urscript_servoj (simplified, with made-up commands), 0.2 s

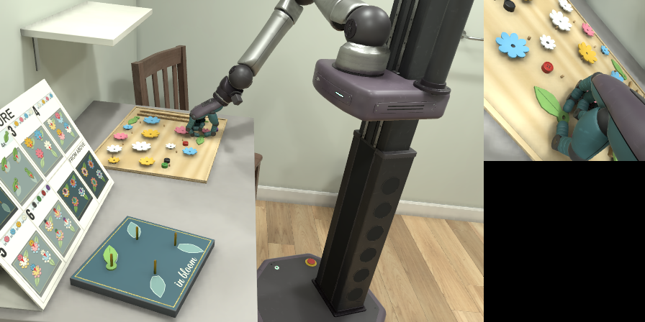R joints 86 82 41 108 15 -19 -92, 413 -255 822, 0 0 -100, 99 -11 0, 6, tips 17 31 106, 18 60 108, 6 44 74, -10 40 66, -21 39 59. Torso joints 829. Base. Camera 743 955 1429, -33 -82 -48, -94 31 11
servoj([1.5040, 1.4345, 0.7216, 1.8882, 0.2697, -0.3249, -1.6023])
rq_move(238)
set_thumb([0.017, 0.031, 0.106])
set_index([0.018, 0.060, 0.108])
set_middle([0.006, 0.044, 0.074])
set_ring([-0.010, 0.040, 0.066])
set_little([-0.021, 0.039, 0.059])
set_torso([0.829])
set_base([0.000, 0.000, 0.0000])

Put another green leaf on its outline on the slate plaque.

servoj([1.5042, 1.4361, 0.7210, 1.8874, 0.2684, -0.3252, -1.6023])
rq_move(255)
set_thumb([0.018, 0.035, 0.105])
set_index([0.019, 0.056, 0.106])
set_middle([0.006, 0.044, 0.072])
set_ring([-0.010, 0.040, 0.063])
set_little([-0.020, 0.039, 0.056])
